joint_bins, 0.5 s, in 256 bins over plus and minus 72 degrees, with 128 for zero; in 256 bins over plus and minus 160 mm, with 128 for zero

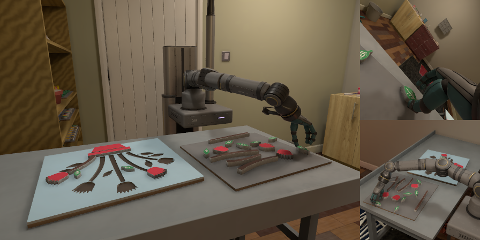R joints 15 84 70 44 -33 58 -77, 627 196 45, 13 8 -99, 5 100 8, 38, tips 12 14 104, 18 64 106, 3 65 105. Torso joints 523. Base. Camera 1215 -472 329, -92 31 -24, 33 95 -2

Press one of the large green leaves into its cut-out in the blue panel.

127 131 127 127 128 126 126 59 128 135 128 128 119 128 128 119 128 128 128 128 128
